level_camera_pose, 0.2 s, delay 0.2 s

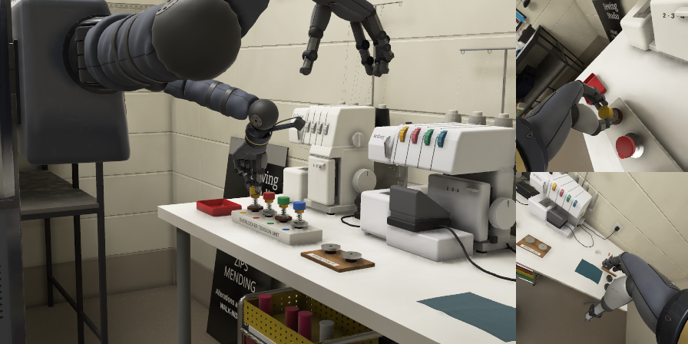R 125 -4 1038, 0 100 0, 91 0 42, 96, tips 15 -12 123, 21 106 124, 4 106 125, -13 107 122, -28 104 102. L -5 300 1728, 0 100 0, 32 0 -95, 23, tips 16 -28 125, 24 -65 125, 6 -65 125, -10 -43 56, -22 -42 51. Base. Camera 1134, 0 15 99, 100 -1 0
R531499510500600500591500542096t500500500i500500500m500500500r500500500l500500500 L499575682500600500532500405023t500500500i500500500m500500500r500500500l500500500 B500500500

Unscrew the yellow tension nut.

R531499509 L498575682500600500537500407008t501493498i499503499m500503499r499500500
